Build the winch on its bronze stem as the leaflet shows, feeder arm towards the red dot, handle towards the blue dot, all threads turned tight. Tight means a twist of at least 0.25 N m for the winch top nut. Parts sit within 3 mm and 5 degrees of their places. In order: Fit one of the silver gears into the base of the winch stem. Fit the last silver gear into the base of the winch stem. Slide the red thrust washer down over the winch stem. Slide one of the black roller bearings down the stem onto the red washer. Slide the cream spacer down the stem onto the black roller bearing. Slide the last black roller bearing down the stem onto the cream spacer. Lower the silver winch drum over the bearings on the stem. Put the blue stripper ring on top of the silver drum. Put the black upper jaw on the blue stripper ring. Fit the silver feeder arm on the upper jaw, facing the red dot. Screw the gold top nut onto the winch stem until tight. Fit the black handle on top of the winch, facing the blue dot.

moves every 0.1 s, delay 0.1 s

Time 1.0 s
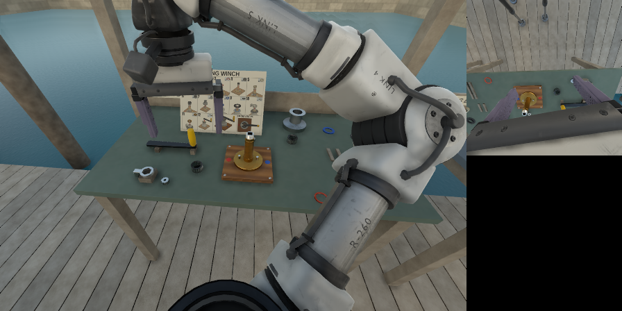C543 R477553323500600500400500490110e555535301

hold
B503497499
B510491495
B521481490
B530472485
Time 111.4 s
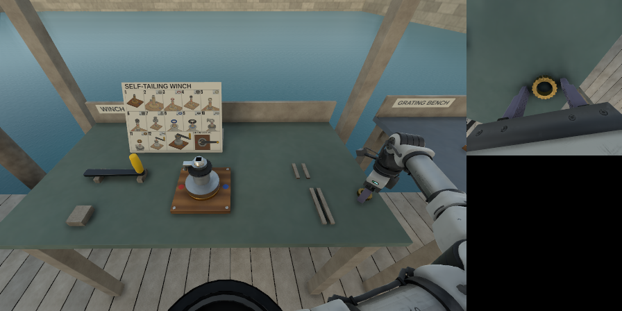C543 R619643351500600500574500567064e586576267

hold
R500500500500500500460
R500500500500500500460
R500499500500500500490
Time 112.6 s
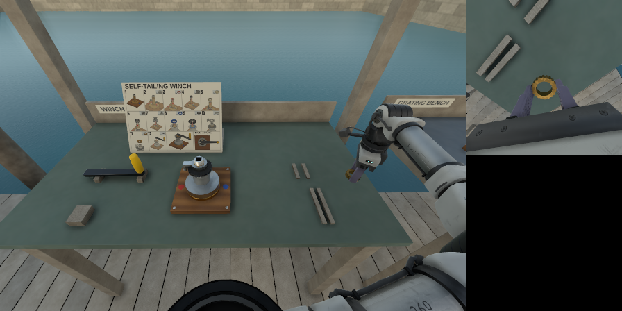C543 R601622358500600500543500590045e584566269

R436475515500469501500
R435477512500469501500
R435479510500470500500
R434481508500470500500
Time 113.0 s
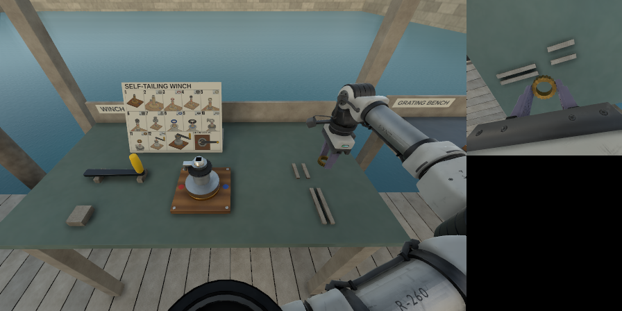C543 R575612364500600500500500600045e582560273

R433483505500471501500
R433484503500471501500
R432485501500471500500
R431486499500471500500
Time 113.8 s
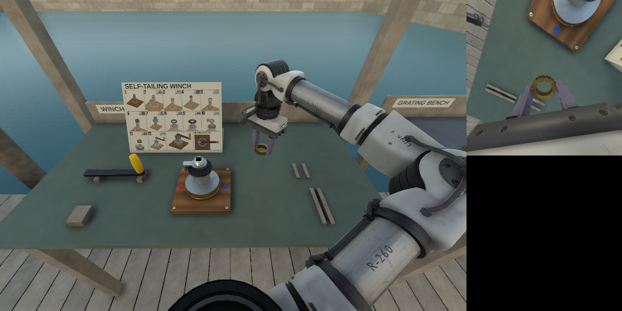C543 R520600365500600500426500567045e572553290

R432492489500469500500
R432494487500468500500
R433497485500467500500
R438500484500466501500
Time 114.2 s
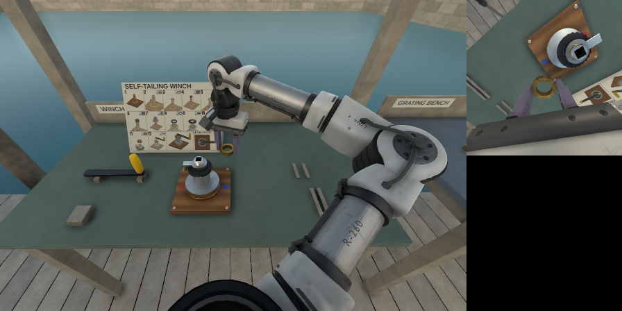C543 R492597360500600500404500528045e563552303

R451503486500468501500
R466506489500473501500
R481507494500481500500
R492506498500488500500
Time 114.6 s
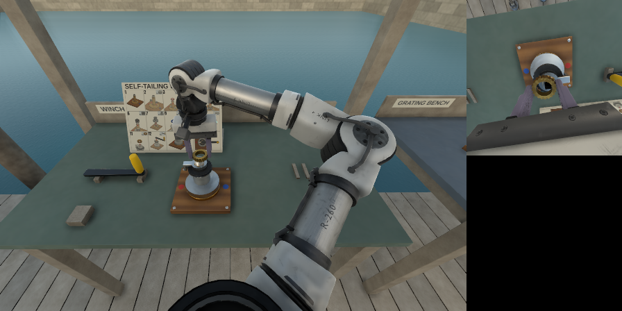C543 R473599354500600500401500487045e553554313

R498503500
hold
R500499500500500500500
hold
R500500500
R500502503
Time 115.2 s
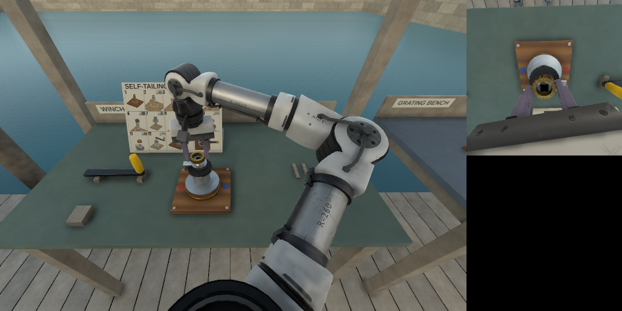C543 R472600354500600500402500479045e552555314

R500503506
R500504508
R500504508
R500506505
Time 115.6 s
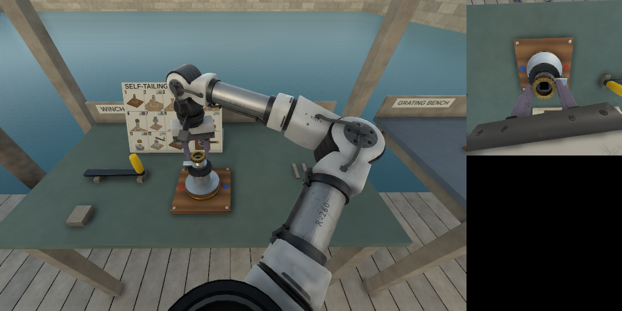C543 R472601357500600500402500479045e551556315

R500508502
R500509500
R500509500
hold
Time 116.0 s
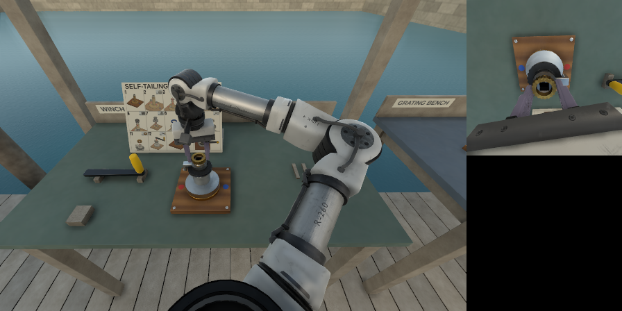C543 R472605357500600500402500479045e551557316

hold
R500503500500511500500
R501503500500525500500
R501503500500541500500
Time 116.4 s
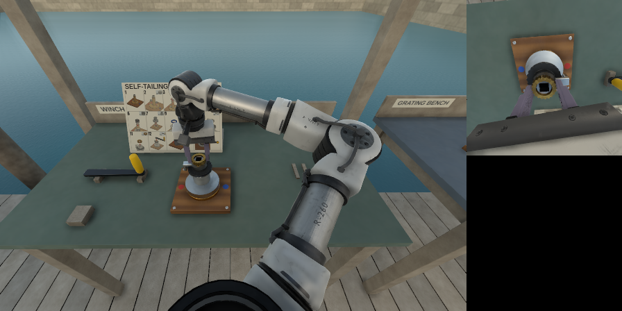C543 R472605358500600500401500489045e551558316

R501503500500552500500e499483494
R501503500500559500500
R501503500500560500500
R501503500500560500500e500493497
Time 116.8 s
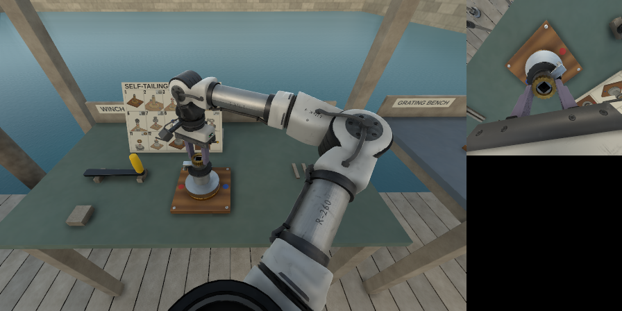C543 R472605358500600500418500557045e551551314

R501503500500560500500e500498499
R501503500500561500500e500499499
R501503500500561500500e500503501
R501503500499560500500
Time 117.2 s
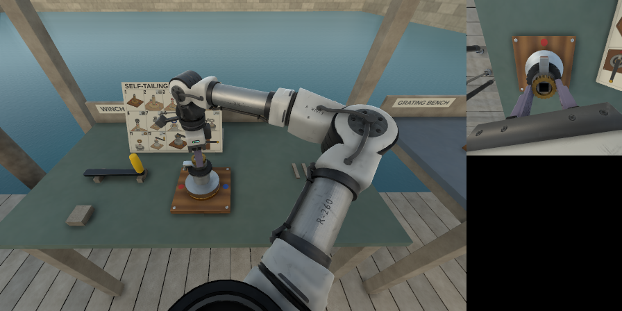C543 R472605357500600500487500599045e551548313

R501503500499560500500e502505501
R501503500500560500500e501502500
R501503500499560500500e500500500
R501503500499561500500e500500500
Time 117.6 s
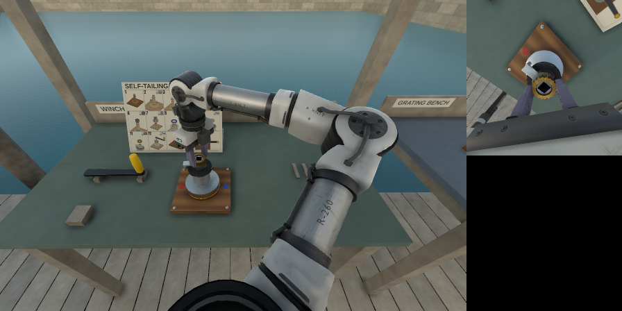C543 R472605357500600501564500576045e551549313

R501503500499561499500e500499500
R501503500499560499500e500505502
R501503500499560500500e500501500
R501503500500561500500e501504501
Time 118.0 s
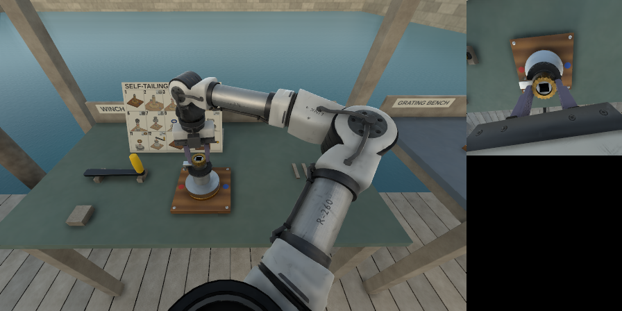C543 R472605357500600500600500504045e551549313

R501503500499561500500e501503501
R501503500499560500500
R501503500499560500500e500501500
R501503500500560499500e500501500
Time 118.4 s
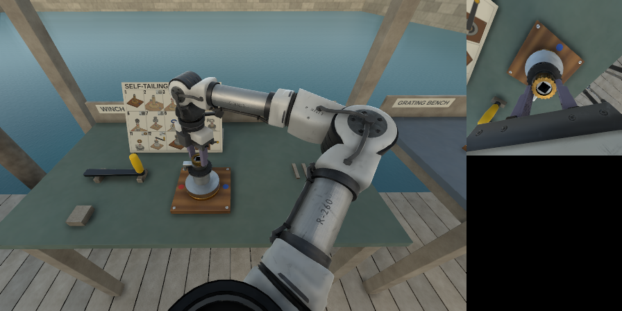C543 R472605357499600500577500436045e551549313

R501503500499558499500
R501503500499545500500
R501503500499529500500
R501503499499514500500
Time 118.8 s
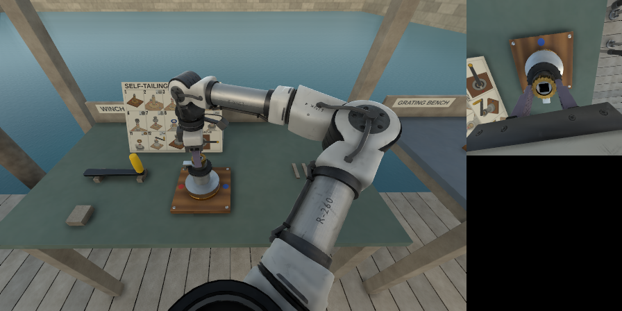C543 R472605357499600500507501400045e550546312

hold
hold
R500500500500500500500
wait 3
R500501499500499500512
R500502499499497499500
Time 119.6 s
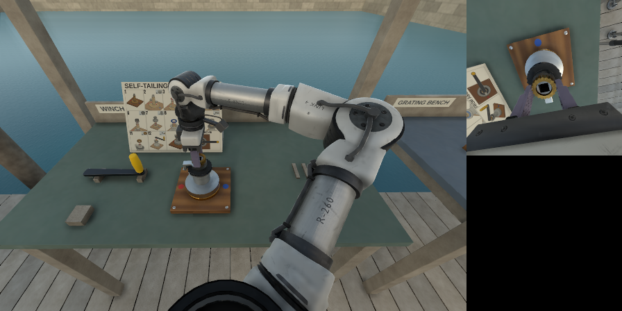C543 R472605357499600501500501400045e550545311

R501503499499496499500
R501503499500495500500
R500502499500492500500
R500500500500486500500
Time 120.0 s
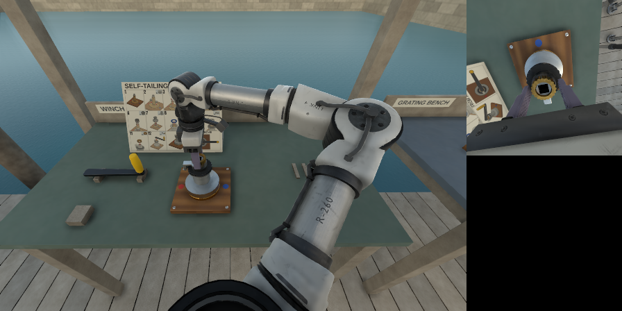C543 R472606357500600500505500400057e550546312

R500499500500469500500
R501499500500454500500
R500499501500445500500
R500499501500444500500
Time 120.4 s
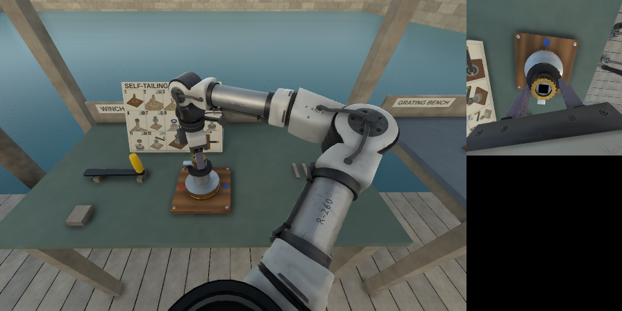C543 R472605357500600500543500410057e551549313

R500499500500443500500
R501500500500443500500e501519506
R501501500500443500500
R500500500500444500500
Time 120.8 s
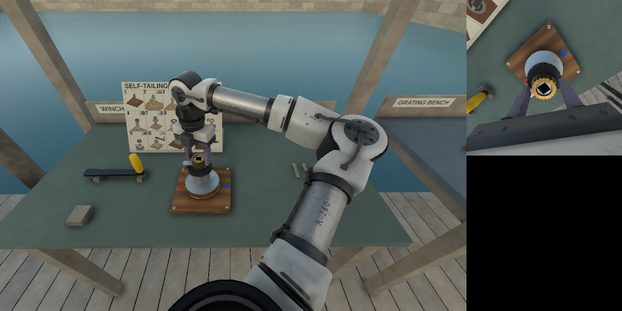C543 R472605357500600500595500468057e551556315

R500500500500444500500
R500500500500443500500
R500500500500443500500e501498499
R500500500500443500500
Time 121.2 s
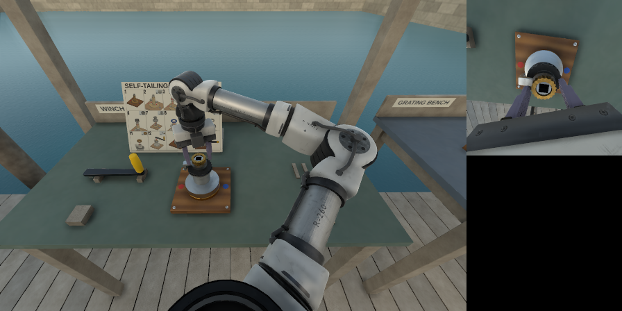C543 R472605357500600500590500545057e551561317

R500499500500443501500
R500501500500443501500e502498498
R500501500500444500500
R500499500501444500500
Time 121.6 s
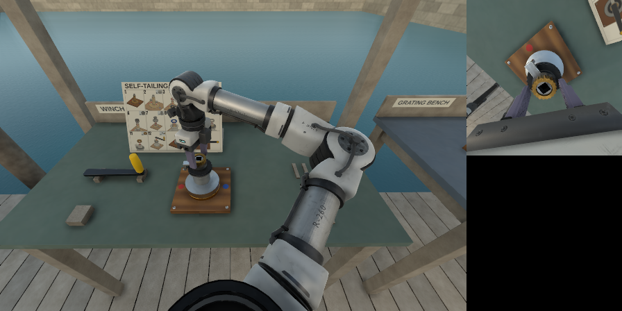C543 R472605357500600500530500595057e552561316

R499500500500443500500e499505502
R500501500500443500500e501495498
R500500500500443500500
R500499500500443500500
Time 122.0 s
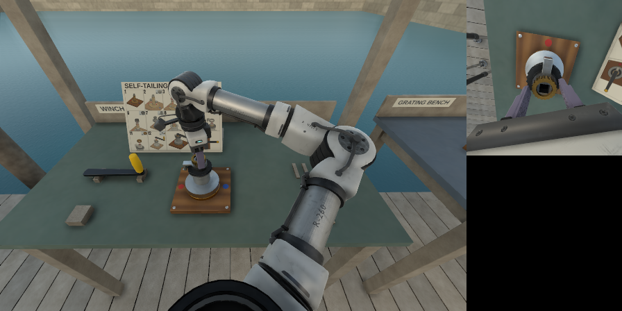C543 R472605357500600500453500588057e551561316

R500500500500443500500e500497499
R500500500500444500500e500493498
R501500500500444500500
R500500500500443500500e500500500
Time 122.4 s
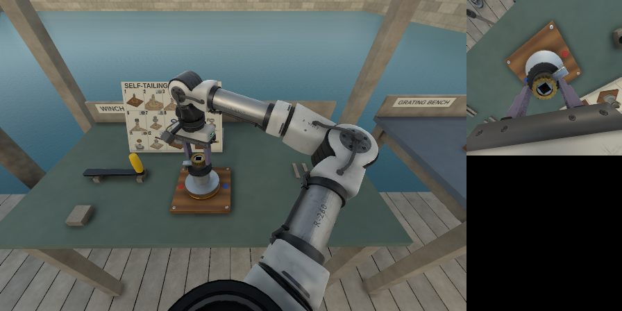C543 R472605357500600500404500528057e552560316

R500501500500443500500e500496499
R500499500500447500500
R500500500500466500500
R500501500500486500500
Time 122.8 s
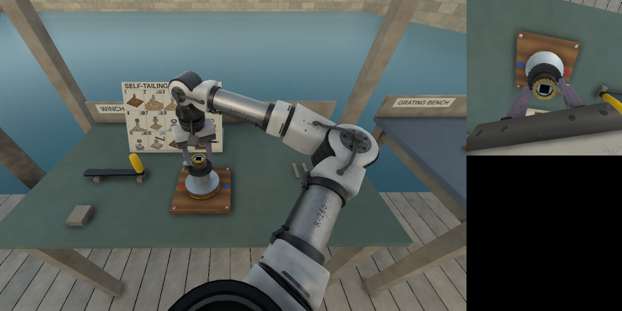C543 R472605357500600500412500453057e552561317

R500500500
hold
R500500500500500500460
R500500500500501500460
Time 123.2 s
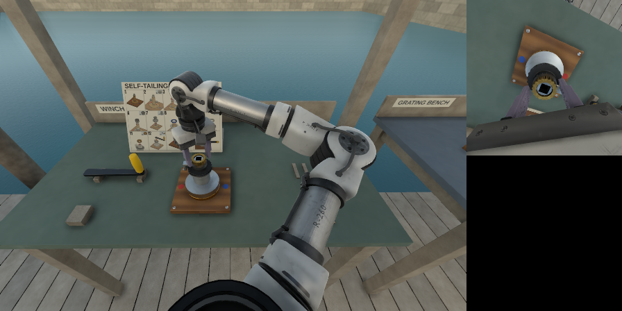C543 R472605357500600500418500442057e552562317

R500500500500503500460
R500500500500504500500
R500500500500505500460
R500500500500508500490
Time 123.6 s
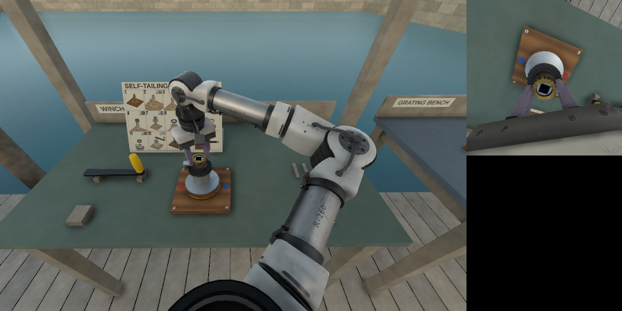C543 R472605357500600500416500445045e552562317

R500500500500515500490
R500500500500532500490
R500500500500548500500
R500500500500557500500
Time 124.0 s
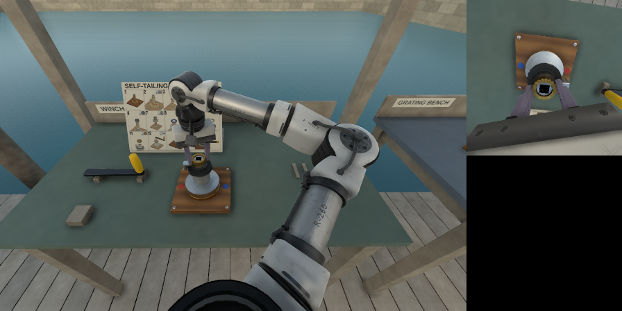C543 R472605357500600500403500475045e552560316

R500500500500559500500
R501500500500560500500
R501500500500560500500e499480493
R501500500499560500500
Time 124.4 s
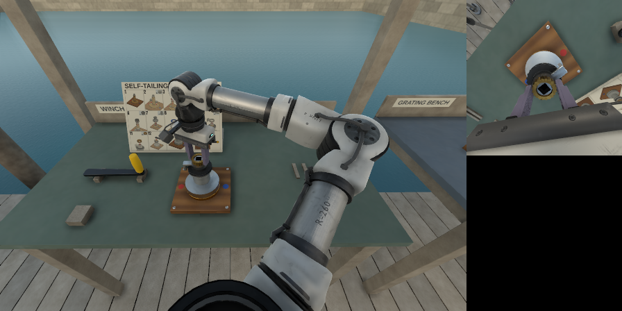C543 R472605357500600500416500554045e551554314

R501500500499559500500e498490497
R501500500500559500500e500498499
R501500500500560499500e500499500
R501500500500560499500e500502501
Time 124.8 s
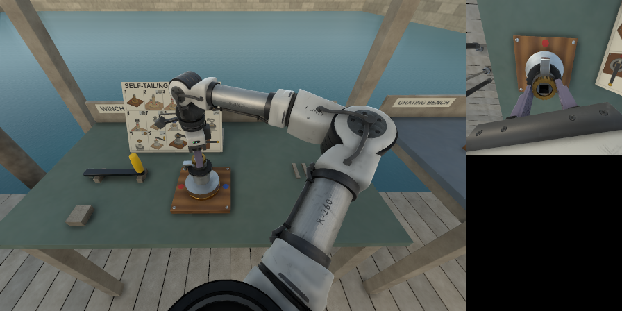C543 R472605357500600500483500599045e551549313

R501500500500560499500
R501500499499559500500e500503501
R501500499499559500500e500500500
R501500499499559500500e500500500
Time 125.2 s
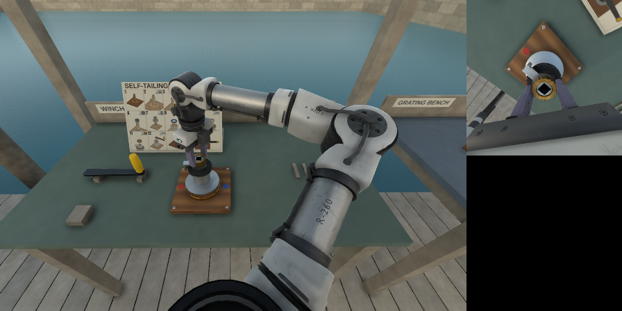C543 R472605357500600501562500579045e551549313

R501500499499560500500e499501501
R501500499499560500500
R501500499499560500500e500504502
R501500499499559500500e501503501
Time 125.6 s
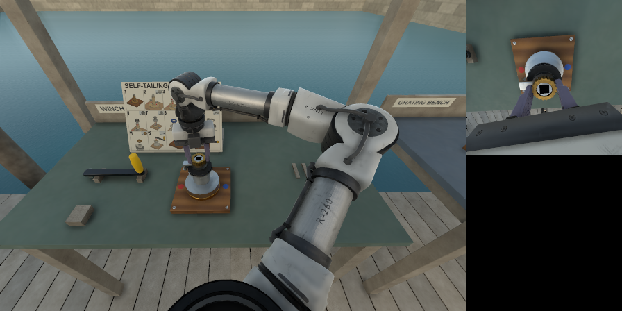C543 R472605357500600501599500517045e551548312

R500500499499559500500e501506502
R500500499499560500500e501502500
R500500499499560500500
R500500499500559500500e501501500
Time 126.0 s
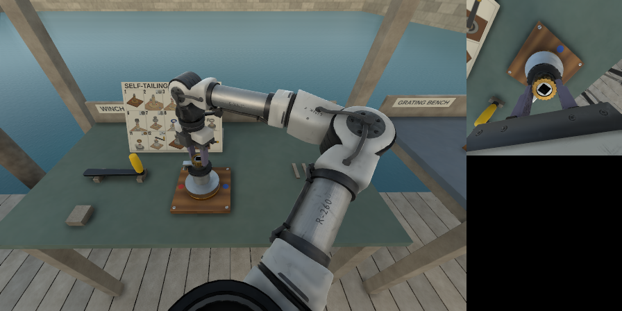C543 R472605357500600500572500430045e551549313

R500500499500557500500
R500500499500546500500e500499499
R500500499500532500500
R500500499500517500500
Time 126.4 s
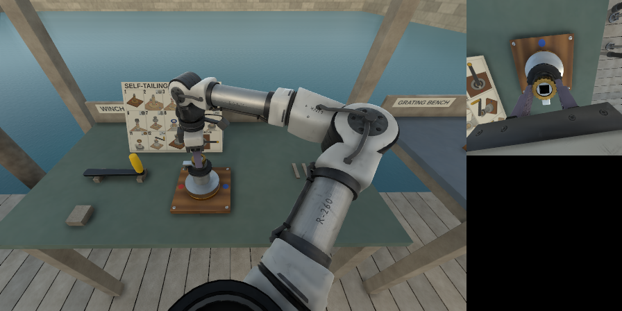C543 R472605357500600500509500400045e551548312

hold
hold
hold
R500500500500498500511
R500500499500496500500
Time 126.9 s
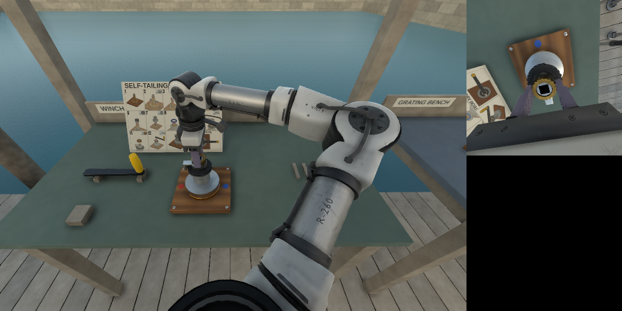C543 R472605357500600500499500400045e551547312

R500500499500495500500
R500500499500495500500
R500500499500492500500
R500500500500485500500
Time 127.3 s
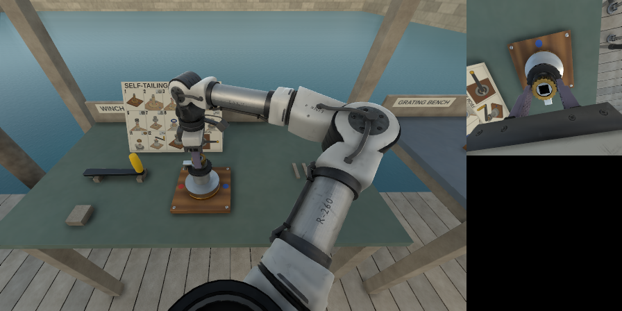C543 R472605357500600500504500400056e551547312

R499500501500469500500
R500500501500453500500
R500500500500445500500
R500500500500444500500
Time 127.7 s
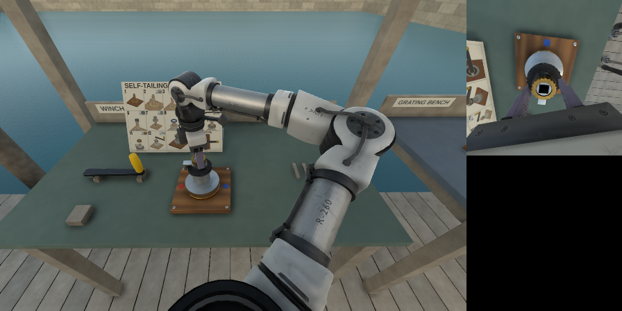C543 R472605357500600500543500410056e551551313

R500500500500444500500
R500500500500443500500
R500500500500443500500e501517505
R500501500500443500500
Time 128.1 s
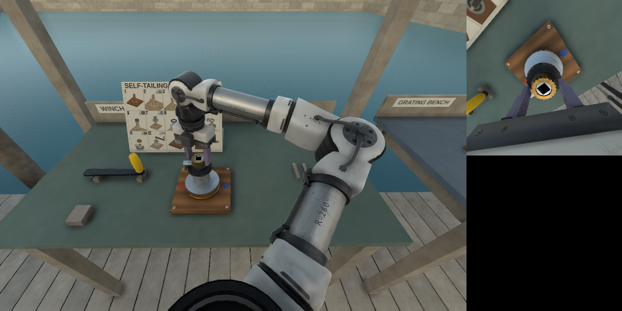C543 R472605357500600500594500467056e552557315

R500501500500443500500
R500500500500443500500e500500500
R500500500500444500500
R500499500500444500500
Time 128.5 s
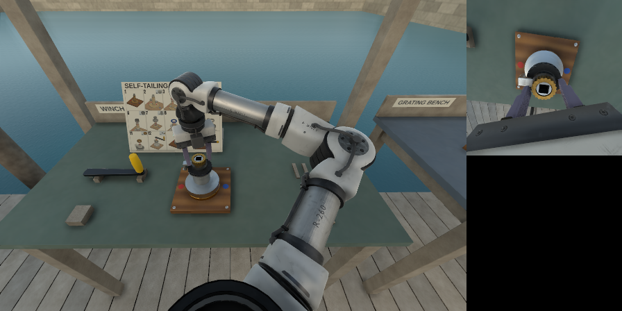C543 R472606357500600500589500545056e551561317

R500500500500443501500e501499499
R500500500500443500500e500492498
R501500500500443500500
R499500500500443500500e499505502
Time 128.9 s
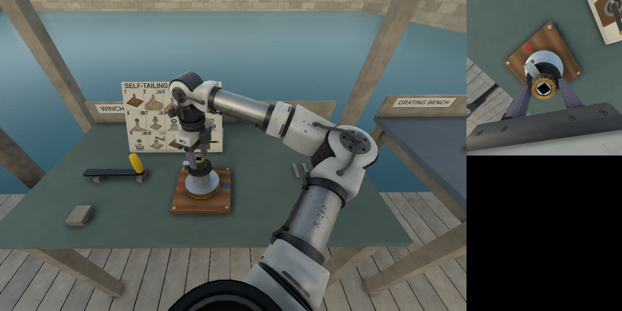C543 R472605357500600500531500595056e552561316

R500501501500444501500e500497499
R500500500500444500500
R501500499500443500500
R500500500500443500500e500501500
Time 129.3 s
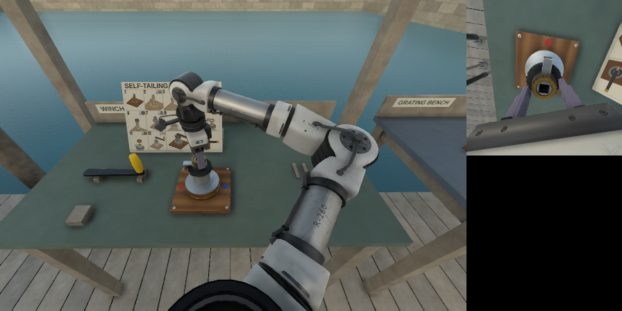C543 R472605357500600500454500589056e552561316

R500500500500443500500e499494499
R500499500500443500500
R500500500500443500500e500503501
R500501501500444500500e500496499
